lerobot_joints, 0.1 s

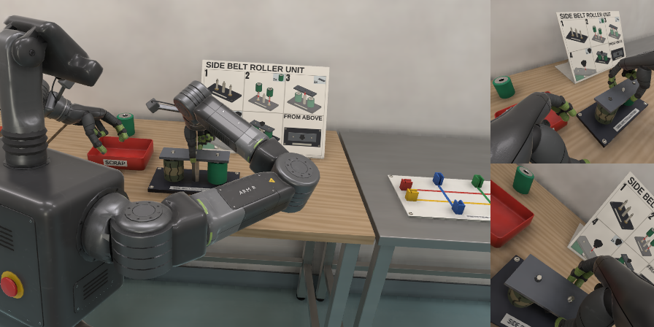R joints 95 29 -70 108 62 -86 52, 519 -35 100, 0 0 -100, 92 38 0, 54, tips 15 12 124, 24 81 126, 6 81 125, -10 40 66, -21 39 60. L joints 133 76 -110 141 76 -49 91, 403 149 137, 4 -62 -78, -100 -6 0, 67, tips 14 -6 124, 24 -88 125, 7 -88 125, -10 -41 66, -21 -39 59. Torso joints 191. Base. Camera -345 -558 643, 80 34 -49, 42 -91 5
{"right_j1.pos": 94.6, "right_j2.pos": 29.0, "right_j3.pos": -69.7, "right_j4.pos": 107.7, "right_j5.pos": 62.0, "right_j6.pos": -86.4, "right_j7.pos": 51.8, "right_grip.pos": 56, "right_thumb_x.pos": 15.1, "right_thumb_y.pos": 12.4, "right_thumb_z.pos": 124.5, "right_index_x.pos": 23.6, "right_index_y.pos": 80.9, "right_index_z.pos": 125.6, "right_middle_x.pos": 6.3, "right_middle_y.pos": 81.5, "right_middle_z.pos": 125.4, "right_ring_x.pos": -9.7, "right_ring_y.pos": 40.2, "right_ring_z.pos": 66.0, "right_little_x.pos": -21.5, "right_little_y.pos": 39.1, "right_little_z.pos": 59.7, "left_j1.pos": 132.8, "left_j2.pos": 75.9, "left_j3.pos": -109.5, "left_j4.pos": 140.9, "left_j5.pos": 76.2, "left_j6.pos": -48.6, "left_j7.pos": 91.5, "left_grip.pos": 70, "left_thumb_x.pos": 14.5, "left_thumb_y.pos": -6.1, "left_thumb_z.pos": 124.3, "left_index_x.pos": 23.9, "left_index_y.pos": -88.1, "left_index_z.pos": 125.4, "left_middle_x.pos": 6.8, "left_middle_y.pos": -88.2, "left_middle_z.pos": 124.7, "left_ring_x.pos": -9.9, "left_ring_y.pos": -40.5, "left_ring_z.pos": 66.1, "left_little_x.pos": -21.1, "left_little_y.pos": -39.1, "left_little_z.pos": 59.2, "t1.pos": 190.9, "forward.pos": 0.0, "left.pos": 0.0, "turn_left.pos": 0.0}

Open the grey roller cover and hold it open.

{"right_j1.pos": 94.8, "right_j2.pos": 29.0, "right_j3.pos": -69.6, "right_j4.pos": 107.6, "right_j5.pos": 62.1, "right_j6.pos": -86.5, "right_j7.pos": 51.8, "right_grip.pos": 38, "right_thumb_x.pos": 16.1, "right_thumb_y.pos": 27.6, "right_thumb_z.pos": 122.5, "right_index_x.pos": 23.1, "right_index_y.pos": 73.7, "right_index_z.pos": 124.5, "right_middle_x.pos": 6.3, "right_middle_y.pos": 73.4, "right_middle_z.pos": 123.4, "right_ring_x.pos": -9.7, "right_ring_y.pos": 40.2, "right_ring_z.pos": 63.5, "right_little_x.pos": -21.0, "right_little_y.pos": 39.1, "right_little_z.pos": 57.2, "left_j1.pos": 132.9, "left_j2.pos": 75.8, "left_j3.pos": -109.5, "left_j4.pos": 140.9, "left_j5.pos": 76.2, "left_j6.pos": -48.7, "left_j7.pos": 91.5, "left_grip.pos": 70, "left_thumb_x.pos": 14.6, "left_thumb_y.pos": -5.8, "left_thumb_z.pos": 124.3, "left_index_x.pos": 23.9, "left_index_y.pos": -88.3, "left_index_z.pos": 125.4, "left_middle_x.pos": 6.8, "left_middle_y.pos": -88.4, "left_middle_z.pos": 124.8, "left_ring_x.pos": -10.0, "left_ring_y.pos": -40.0, "left_ring_z.pos": 66.3, "left_little_x.pos": -20.9, "left_little_y.pos": -39.2, "left_little_z.pos": 59.2, "t1.pos": 190.9, "forward.pos": 0.0, "left.pos": 0.0, "turn_left.pos": 0.0}
